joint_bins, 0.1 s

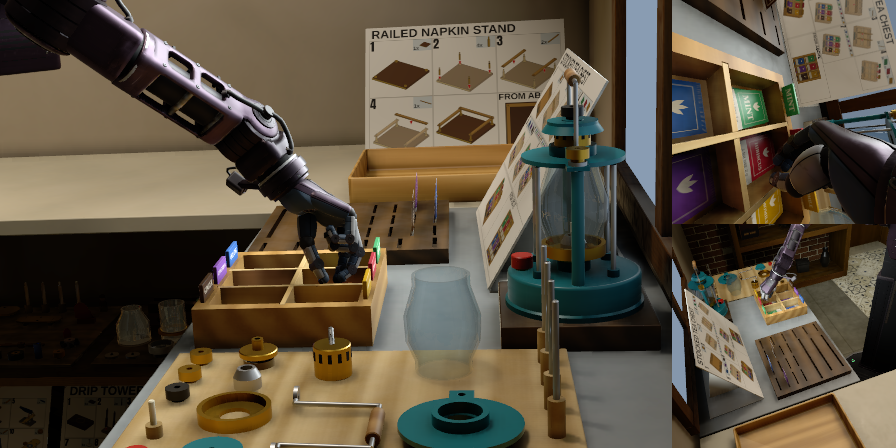R joints 105 109 -144 102 27 -33 38, 264 -557 877, -17 -37 -91, 98 -17 -11, 8, tips 13 29 104, 20 49 105, 5 50 105, -8 34 55, -18 33 50. Torso joints 753. Base. Camera -390 -1686 1263, 49 84 -24, 85 -52 -6

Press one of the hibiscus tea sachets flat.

115 118 128 125 114 133 153 25 128 128 128 128 128 128 128 128 128 128 128 128 128 128 128 128 128 128 128
